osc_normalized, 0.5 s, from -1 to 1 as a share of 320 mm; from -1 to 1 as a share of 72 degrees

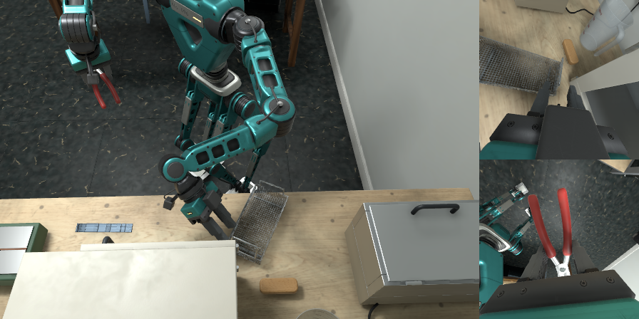R 450 16 239, -8 -29 -95, 96 -28 0, 48. L 490 555 104, -7 72 -69, 92 31 24, 36. Camera 714 815 923, -41 -39 -83, -69 73 0

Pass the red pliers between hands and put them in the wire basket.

[0.000, 0.000, 0.000, 0.000, 0.000, 0.000, 0.19, -0.005, 0.063, -0.061, 0.000, 0.000, 0.000, 0.23]
